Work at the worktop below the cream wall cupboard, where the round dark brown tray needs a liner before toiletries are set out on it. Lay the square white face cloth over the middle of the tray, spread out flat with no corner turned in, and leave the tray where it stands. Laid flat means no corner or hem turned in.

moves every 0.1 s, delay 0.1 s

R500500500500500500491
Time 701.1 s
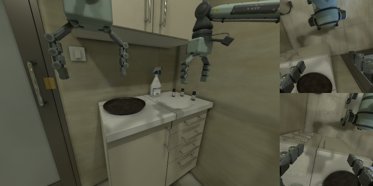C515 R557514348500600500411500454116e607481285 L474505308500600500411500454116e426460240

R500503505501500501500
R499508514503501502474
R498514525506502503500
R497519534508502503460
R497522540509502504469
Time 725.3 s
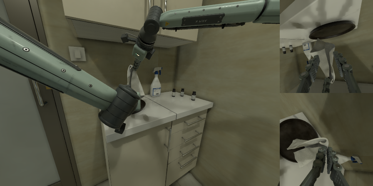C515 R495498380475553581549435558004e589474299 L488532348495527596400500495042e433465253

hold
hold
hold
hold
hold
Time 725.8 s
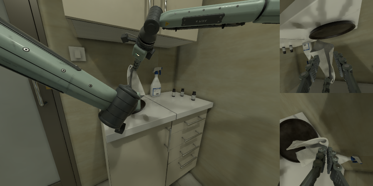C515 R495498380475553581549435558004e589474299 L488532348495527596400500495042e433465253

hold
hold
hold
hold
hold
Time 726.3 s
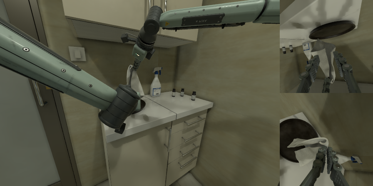C515 R495498380475553581549435558004e589474299 L488532348495527596400500495042e433465253

hold
hold
hold
hold
hold
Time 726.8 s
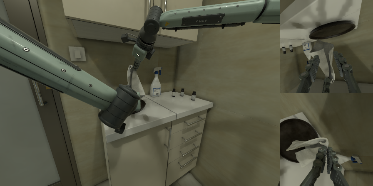C515 R495498380475553581549435558004e589474299 L488532348495527596400500495042e433465253

hold
hold
hold
hold
hold
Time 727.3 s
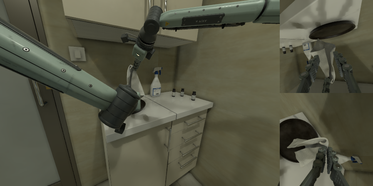C515 R495498380475553581549435558004e589474299 L488532348495527596400500495042e433465253

hold
hold
hold
hold
hold
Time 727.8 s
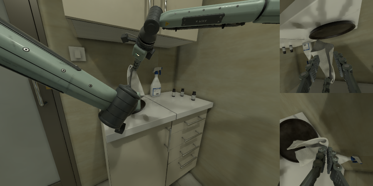C515 R495498380475553581549435558004e589474299 L488532348495527596400500495042e433465253

hold
hold
hold
hold
hold
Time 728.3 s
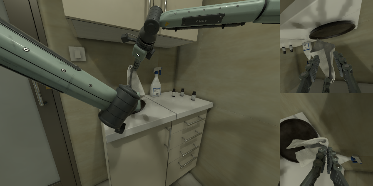C515 R495498380475553581549435558004e589474299 L488532348495527596400500495042e433465253

hold
hold
hold
hold
hold
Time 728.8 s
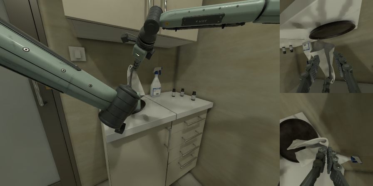C515 R495498380475553581549435558004e589474299 L488532348495527596400500495042e433465253

hold
hold
hold
hold
hold
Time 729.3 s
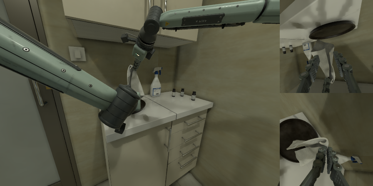C515 R495498380475553581549435558004e589474299 L488532348495527596400500495042e433465253

hold
hold
hold
hold
hold
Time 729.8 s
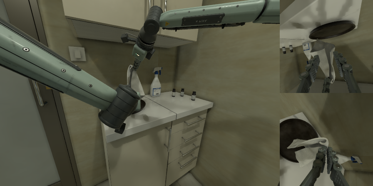C515 R495498380475553581549435558004e589474299 L488532348495527596400500495042e433465253

hold
hold
hold
hold
hold
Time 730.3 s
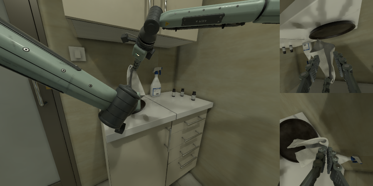C515 R495498380475553581549435558004e589474299 L488532348495527596400500495042e433465253

hold
hold
hold
hold
hold
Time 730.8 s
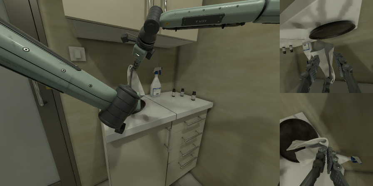C515 R495498380475553581549435558004e589474299 L488532348495527596400500495042e433465253

L501499501500499500497
L501496508500494500500
L501493516500488500491
L501491520500485501500
L500490522500484501486e536504510
L499491524500484500500e533508513
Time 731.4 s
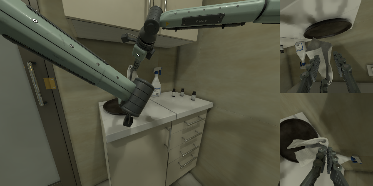C515 R495498380475553581549435558004e589474299 L488529354480527594402500479036e442465256

L498494525500486499500e522515519
L495499524500491500500e509516520
R499500500 L492503522500496500500e497517519
L491505520e489517518
L492505517e490513513
